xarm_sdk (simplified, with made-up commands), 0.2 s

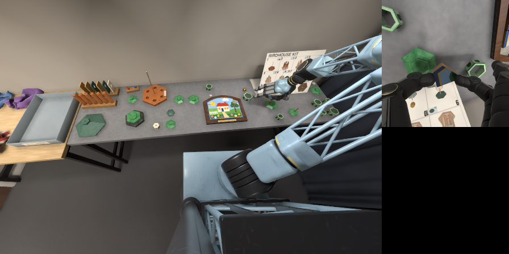R 589 -378 92, 19 14 -97, 25 95 18, 37, tips 0 -32 158, 30 103 173, 0 28 160, -30 100 174. Base. Head -2 63. Camera 3 201 804, 45 -1 -89, -3 -100 0
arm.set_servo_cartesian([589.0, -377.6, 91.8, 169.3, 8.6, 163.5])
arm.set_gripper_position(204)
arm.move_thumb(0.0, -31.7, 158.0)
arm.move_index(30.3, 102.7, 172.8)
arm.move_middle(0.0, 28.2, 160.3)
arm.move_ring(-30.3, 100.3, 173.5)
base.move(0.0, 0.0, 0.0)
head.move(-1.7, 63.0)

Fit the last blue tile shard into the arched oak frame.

arm.set_servo_cartesian([597.5, -306.3, 84.7, 168.3, 8.5, 183.9])
arm.set_gripper_position(121)
arm.move_thumb(0.0, -28.8, 156.8)
arm.move_index(30.3, 102.3, 173.0)
arm.move_middle(0.0, 22.6, 158.4)
arm.move_ring(-30.3, 100.7, 173.3)
head.move(-1.6, 63.0)
